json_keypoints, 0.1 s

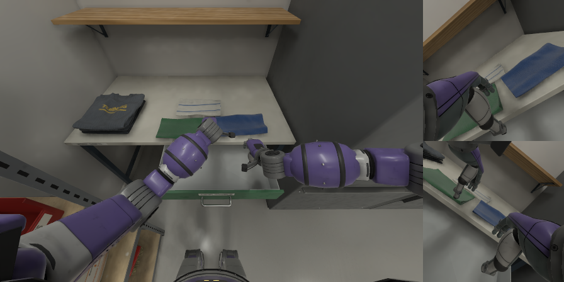R 427 -165 885, 20 1 -98, 98 5 20, 69, tips 15 5 124, 21 89 125, 4 89 125, -13 90 122. L 538 0 908, 20 1 -98, -98 -5 -20, 75, tips 15 -1 125, 21 -92 126, 4 -92 125, -13 -92 122. Base. Head 0 52. Camera 77 0 1429, 62 0 -78, 0 -100 0
{"right": {"points": [402.7, -165.7, 1002.5, 383.3, -166.7, 876.1, 470.2, -162.7, 893.9], "thumb": [14.6, 5.1, 124.1], "index": [21.2, 89.0, 125.3], "middle": [3.5, 88.9, 125.2], "ring": [-12.9, 89.6, 122.0]}, "left": {"points": [515.0, -1.7, 1025.9, 491.8, -2.8, 898.8, 585.2, 1.9, 917.5], "thumb": [14.9, -1.4, 124.6], "index": [21.1, -91.7, 125.7], "middle": [3.5, -91.8, 125.3], "ring": [-12.9, -92.4, 121.9]}, "base": [0.0, 0.0, 0.000], "head": [0.001, 0.900]}

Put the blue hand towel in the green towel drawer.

{"right": {"points": [452.4, -192.0, 1007.2, 426.0, -193.5, 881.1, 518.5, -187.6, 896.7], "thumb": [14.6, 3.1, 124.1], "index": [21.2, 91.0, 125.3], "middle": [3.5, 90.9, 125.2], "ring": [-12.9, 91.6, 122.0]}, "left": {"points": [512.6, -12.9, 1020.5, 482.7, -14.3, 894.0, 581.2, -8.6, 910.2], "thumb": [14.9, 1.6, 124.6], "index": [21.1, -94.8, 125.7], "middle": [3.5, -94.8, 125.3], "ring": [-12.9, -95.4, 121.9]}, "base": [0.1, 0.0, 0.000]}
